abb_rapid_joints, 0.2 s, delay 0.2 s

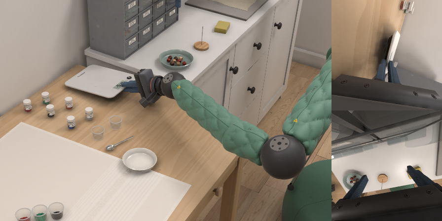R joints 92 14 -82 89 91 -98 75, 775 131 960, 0 0 -100, 0 -100 0, 110. L joints 2 74 -15 115 14 -32 -28, 765 556 788, 93 -1 -37, 37 0 93, 8. Torso joints 529. Camera -172 1881 1856, 41 -70 -58, -85 -52 3
T_ROB_R: MoveAbsJ [91.6,14.3,-81.7,89.2,91.1,-98.4,75.1], vmax, fine, tool0;
T_ROB_R: g_MoveTo 110.0;
T_ROB_L: MoveAbsJ [1.8,74.0,-14.7,115.4,14.2,-31.9,-27.9], vmax, fine, tool0;
T_ROB_L: g_MoveTo 8.5;
Set_torso [528.6];

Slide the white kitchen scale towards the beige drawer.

T_ROB_R: MoveAbsJ [91.5,14.4,-81.8,89.3,91.1,-98.4,75.1], vmax, fine, tool0;
T_ROB_L: MoveAbsJ [-15.2,84.2,-5.6,118.8,1.8,-27.6,-8.7], vmax, fine, tool0;
T_ROB_L: g_MoveTo 0.2;
Set_torso [529.7];
